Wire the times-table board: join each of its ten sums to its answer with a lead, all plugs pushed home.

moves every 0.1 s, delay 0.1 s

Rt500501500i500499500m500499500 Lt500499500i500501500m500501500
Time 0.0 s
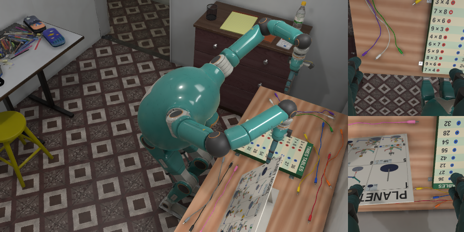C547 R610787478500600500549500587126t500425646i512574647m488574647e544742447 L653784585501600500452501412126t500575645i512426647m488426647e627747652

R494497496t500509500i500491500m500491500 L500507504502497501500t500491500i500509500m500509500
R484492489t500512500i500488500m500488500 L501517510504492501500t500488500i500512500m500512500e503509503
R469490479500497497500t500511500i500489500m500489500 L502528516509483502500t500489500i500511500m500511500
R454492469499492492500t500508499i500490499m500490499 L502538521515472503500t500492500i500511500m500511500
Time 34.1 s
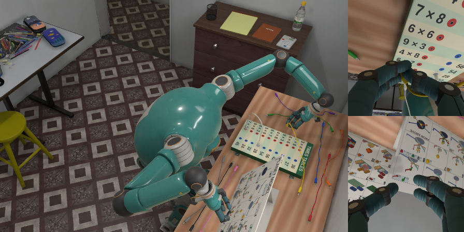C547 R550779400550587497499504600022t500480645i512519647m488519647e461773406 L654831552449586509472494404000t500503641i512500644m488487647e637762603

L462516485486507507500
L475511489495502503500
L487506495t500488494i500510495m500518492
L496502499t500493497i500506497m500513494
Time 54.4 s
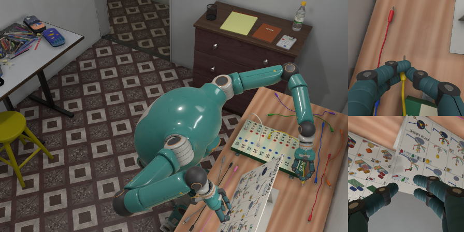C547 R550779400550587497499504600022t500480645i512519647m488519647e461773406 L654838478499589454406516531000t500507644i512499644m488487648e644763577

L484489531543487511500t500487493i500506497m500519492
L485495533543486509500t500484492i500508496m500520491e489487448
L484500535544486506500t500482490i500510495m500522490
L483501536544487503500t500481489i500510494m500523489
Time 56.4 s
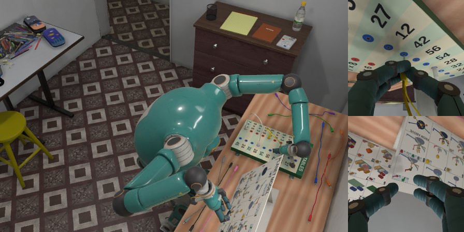C547 R550779400550587497499504600022t500480645i512519647m488519647e461773406 L637841518489578561401496487000t500507644i512499644m488487648e637755546

L499506504
L500505501
L500504499
hold
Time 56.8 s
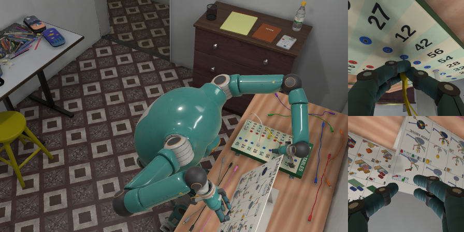C547 R550779400550587497499504600022t500480645i512519647m488519647e461773406 L637843520489578561401497487000t500507644i512499644m488487648e638756547

L500501500t500492496i500502499m500515494
Lt500489495i500504498m500517493
Lt500487493i500506497m500519492
L500502500t500483491i500509496m500521490
L500506500t500481489i500510495m500523489
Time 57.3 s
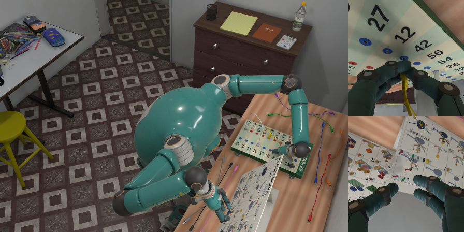C547 R550780400550587497499504600022t500480645i512519647m488519647e461773406 L637843519489578561401497487000t500507644i512499644m488487648e638757546

L500510500t500481489i500510495m500524489
L501514500
L501516499i500509495
L501518499t500481489m500523490
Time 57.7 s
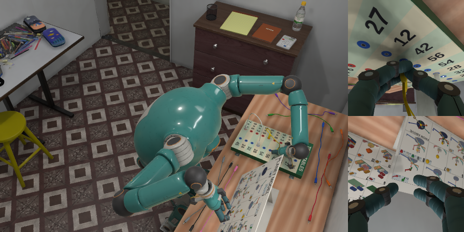C547 R549779401550587497499504600022t500480645i512519647m488519647e461773406 L637845520489578562401497487000t500506643i512501643m488488647e638758546

L501518499
L501518499
hold
hold
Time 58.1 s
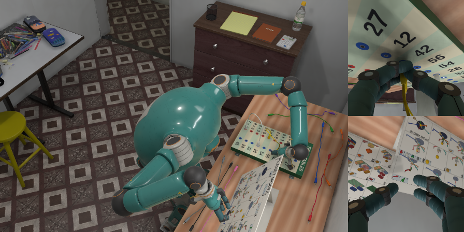C547 R549779401550587497499504600022t500480645i512519647m488519647e461773406 L636846520490577563401498487000t500505643i512501643m488488647e638759545

L501507502492500499500e502493513
L500498504487500498500e502482527
L500498504491500499500e502488522
Le501497507
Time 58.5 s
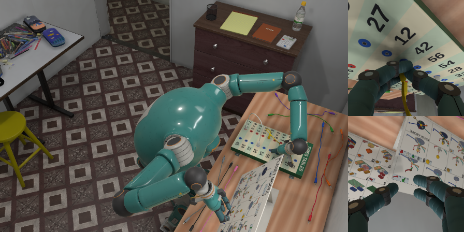C547 R550780400550587497499504600022t500480645i512519647m488519647e461774406 L637845520492584554401498487000t500506643i512501643m488487648e638755550

L500504500t500483491i500507496m500522490
L500510500t500488494i500503498m500518492
L500514501t500492497i500501500m500514495
L500514501t500489495i500502499m500516494
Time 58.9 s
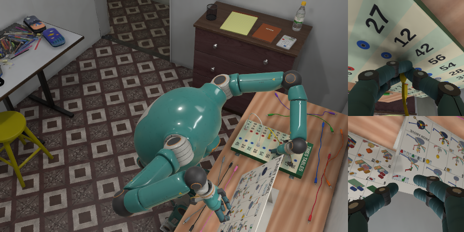C547 R549779400550587497499504600022t500480645i512519647m488519647e461773406 L636846520492584554401498487000t500506643i512501643m488487648e639755552

L500514501t500487494i500505498m500518493
Lt500485493i500507496m500520492
Lt500483491i500509495m500522491
Lt500481490i500510495m500523490
L501511501t500486493i500507496m500518493
L501506501t500495498i500502499m500506498
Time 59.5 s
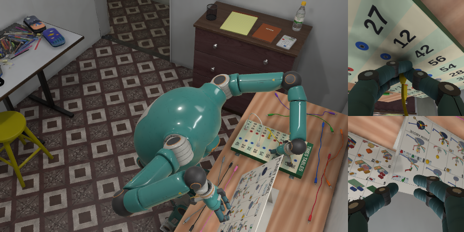C547 R549779400550587497499504600022t500480645i512519647m488519647e461773406 L636847520492584554401499487000t500505643i512501643m488487647e639756551

L500500500500500500500t500501500i500499500m500499500
L500499500t500502500i500497500m500498500
Lt500503500i500496500m500497500
L501500499t500504500i500495501m500497500
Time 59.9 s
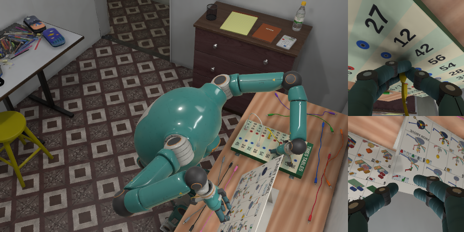C547 R550780400550587497499504600022t500480645i512519647m488519647e461773406 L636846520492584554401499487000t500507643i512499643m488485648e639755551

L502499498t500509501i500486502m500493499
L503496496t500510502i500486503m500495499
L504490491t500508502i500488502m500498499
L506474475i500493502m500501500e491490485
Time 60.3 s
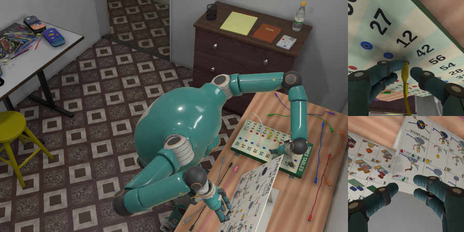C547 R550779400550587497499504600022t500480645i512519647m488519647e461773406 L637845519492584554401499487016t500516644i512487645m488479647e639755551

L508459459500499499500t500503501i500496501e485487473
L509451453502493494500
L511449459505487488500
L517450479506483483500
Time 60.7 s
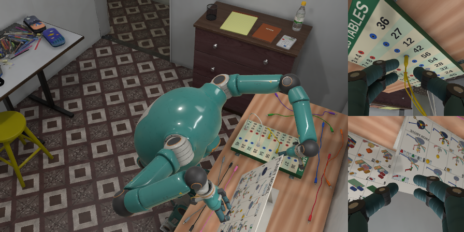C547 R550779400550587497499504600022t500480645i512519647m488519647e461773406 L641826502493583555402506480022t500520645i512482646m488481647e633751540

L524454500506480481500
L533467522506479479500e494483506
L540481538506478477500e500485516
L543491544506478476500e504490520
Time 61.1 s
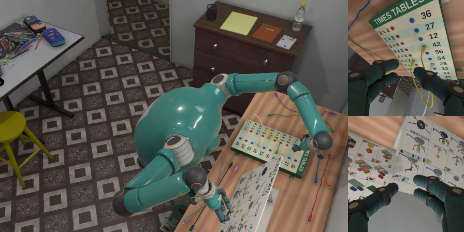C547 R550779400550587497499504600022t500480645i512519647m488519647e461773406 L653809505500579561419536453022t500520645i512482646m488481647e627744536

L543496545506478475500e505494519
L542497544505478474500e510500522
L542499544504478473500e513506523
L542502544504479473500e514510523
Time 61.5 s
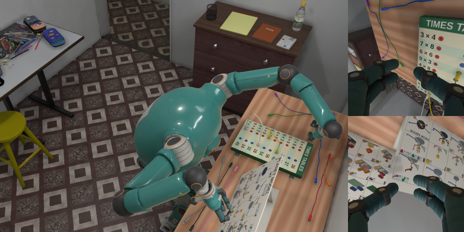C547 R550779400550587497499504600022t500480645i512519647m488519647e461773406 L672806525507573568459564435022t500520645i512482646m488481647e630742545

L542505544503479472500e513511521
L542507543502480471500e513513519
L542512543502481472500e513518518
L541518542502482472500e515525518
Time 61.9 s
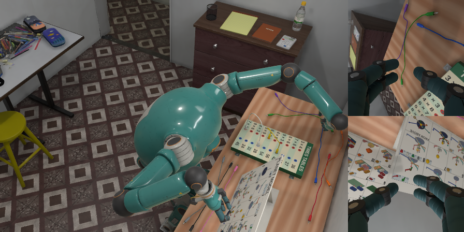C547 R550780400550587497499504600022t500480645i512519647m488519647e461773406 L691808544514566574511573433022t500520645i512482646m488481647e636747555

L539526541501483473500e516530515
L533538535501485474500e514534510
L527550528501486475500e513542505
Re500500500 L520559521500489478500e511546501
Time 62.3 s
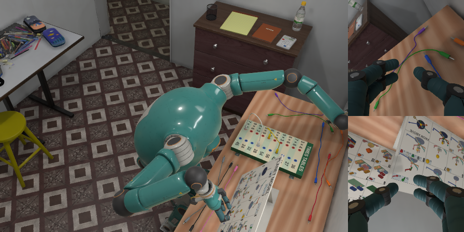C547 R550779400550587497499504600022t500480645i512519647m488519647e461773406 L708822561520558579555560442022t500520645i512482646m488481647e642760561

L513561515499492483500e508544497
L507547510500496490500e504535498
L504529507500499496500e502523502
L502513503e502512502
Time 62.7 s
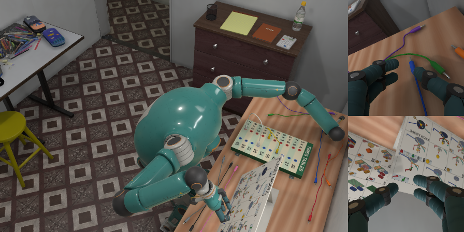C547 R550780400550587497499504600022t500480645i512519647m488519647e461773406 L713845567523553581572547449022t500520645i512482646m488481647e646779561

hold
hold
hold
L502505506t500497500i500503500m500504500
L504510511500501500500t500496499i500503499m500504499
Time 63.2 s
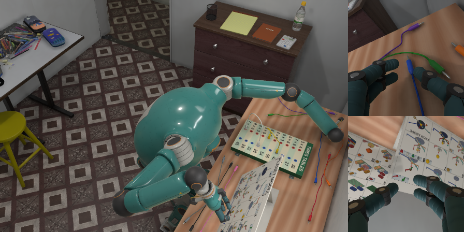C547 R550779400550587497499504600022t500480645i512519647m488519647e461773406 L713847568524554581572546448022t500520645i512482646m488481647e646781561

L505511512t500497500i500503500m500503500
L505511510500501500500t500495498i500504499m500504498
L503511507t500500501i500501500m500501500
L502511505t500497499i500502499m500503499
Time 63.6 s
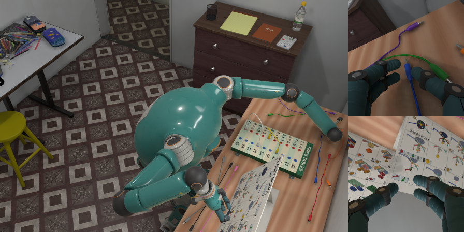C547 R550779400550587497499504600022t500480645i512519647m488519647e461773406 L715851572525554581571547447015t500516645i512485646m488485646e646784563

L501510502t500499501i500502501m500501501
L500509501t500496501i500503501m500503501
L499508500t500498501i500503501m500503501
L499509500t500498501i500505500m500505500
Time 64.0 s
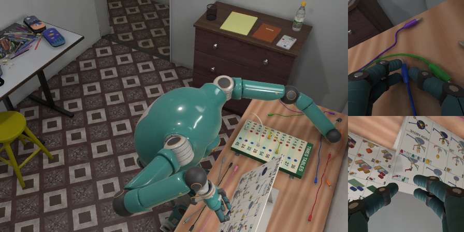C547 R550779400550587497499504600022t500480645i512519647m488519647e461773406 L716855573525553581571546447008t500511644i512487646m488487646e646787562

L499509500t500503502i500505500m500500499
Lt500504502i500505500
L498508501i500505500m500501499
Lt500499500i500503498m500508498
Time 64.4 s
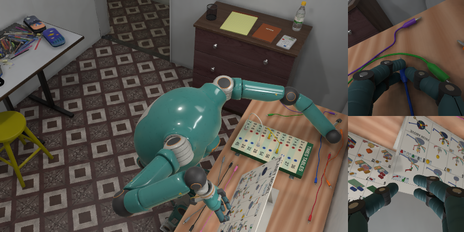C547 R549780400550587497499504600022t500480645i512519647m488519647e461773406 L716855573525553581572546447002t500507644i512492647m488485647e646789562

Lt500493497i500507496m500513496
Lt500488494i500510494m500517494
hold
hold
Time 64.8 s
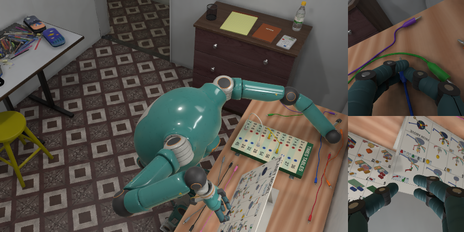C547 R549780400550587497499504600022t500480645i512519647m488519647e461773406 L716855573525553581571546447000t500505643i512497644m488486647e646789562

Lt500491496i500507497
L499507500499500501500
hold
hold
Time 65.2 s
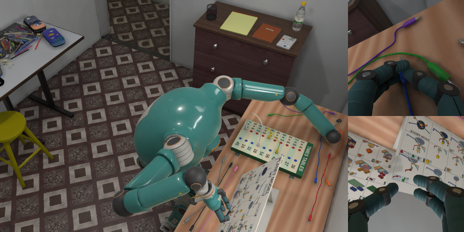C547 R549780400550587497499504600022t500480645i512519647m488519647e461773406 L716855573525553581571547447000t500504642i512497644m488486647e646789562

hold
L498491500499500501500
L497472500498500503500t500486492i500511494m500522490
L494451499493502511500t500487493i500510495m500520492
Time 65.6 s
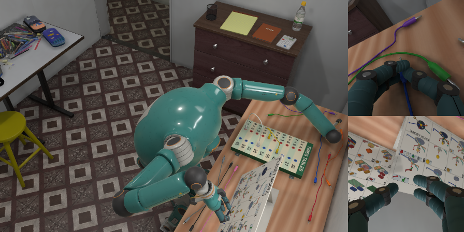C547 R550780400550587497499504600022t500480645i512519647m488519647e461774406 L716854573524554581570547447000t500504643i512498644m488486647e646787563

L487444496486504520500t500490495i500508496m500517493
L474452493482506526500t500487493i500509495m500519491
L462467490480508529500t500485491i500511494m500521490
L455480488478510529500t500484491
